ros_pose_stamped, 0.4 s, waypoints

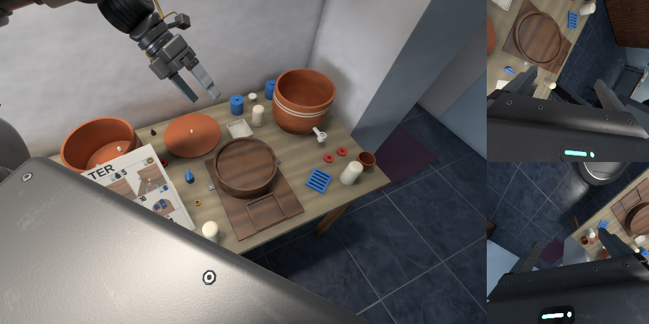R 460 -310 472, 0 0 -100, -32 95 0, 110. L 446 294 354, 0 -64 -77, -27 -74 61, 110. Base. Head 26 57. Camera 113 30 718, 49 23 -84, 43 -90 0
right_pose: {position: {x: 0.4599, y: -0.3097, z: 0.4723}, orientation: {x: 0.164, y: -0.986, z: 0.002, w: 0.001}}
right_gripper: {position: 0.1100}
left_pose: {position: {x: 0.4461, y: 0.2936, z: 0.3540}, orientation: {x: 0.932, y: -0.131, z: 0.046, w: 0.336}}
left_gripper: {position: 0.1100}
base: {forward: 0.0000, left: 0.0000, turn_left: 0.000}
head: {pan: 0.448, tilt: 1.000}

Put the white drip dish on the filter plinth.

right_pose: {position: {x: 0.4598, y: -0.3098, z: 0.4721}, orientation: {x: 0.164, y: -0.986, z: 0.002, w: 0.000}}
left_pose: {position: {x: 0.4597, y: 0.3057, z: 0.3573}, orientation: {x: 0.964, y: -0.135, z: 0.018, w: 0.228}}
base: {forward: 0.0001, left: 0.0000, turn_left: 0.000}
